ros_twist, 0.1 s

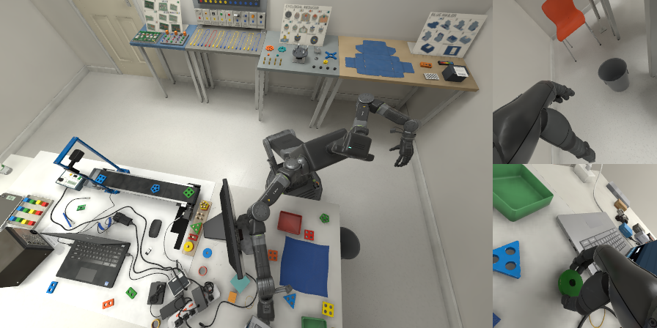R 650 -627 27, 0 0 -100, 94 -34 0, 45, tips 15 16 124, 24 76 125, 6 77 125, -10 41 58, -21 40 52. L 248 471 73, 0 0 -100, -91 42 0, 96, tips 15 12 123, 21 -106 124, 4 -106 125, -13 -107 122, -28 -104 102. Base. Camera 452 -616 1163, -44 15 -88, 39 92 -3

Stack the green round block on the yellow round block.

right_twist: {linear: {x: -0.053, y: 0.049, z: 0.182}, angular: {x: 0.09, y: -0.08, z: 0.09}}
right_gripper: {position: 0.031}
right_thumb: {thumb_x: 0.000, thumb_y: 0.000, thumb_z: 0.000}
right_index: {index_x: 0.000, index_y: 0.000, index_z: 0.000}
right_middle: {middle_x: 0.000, middle_y: 0.000, middle_z: 0.000}
right_ring: {ring_x: -0.010, ring_y: 0.008, ring_z: -0.004}
right_little: {little_x: 0.000, little_y: 0.000, little_z: 0.000}
left_twist: {linear: {x: 0.000, y: 0.000, z: 0.000}, angular: {x: 0.00, y: 0.00, z: 0.00}}
left_gripper: {position: 0.096}
left_thumb: {thumb_x: 0.000, thumb_y: 0.000, thumb_z: 0.000}
left_index: {index_x: 0.000, index_y: 0.000, index_z: 0.000}
left_middle: {middle_x: 0.000, middle_y: 0.000, middle_z: 0.000}
left_ring: {ring_x: 0.000, ring_y: 0.000, ring_z: 0.000}
left_little: {little_x: 0.000, little_y: 0.000, little_z: 0.000}
cmd_vel: {linear: {x: 0.000, y: 0.000}, angular: {z: 0.00}}
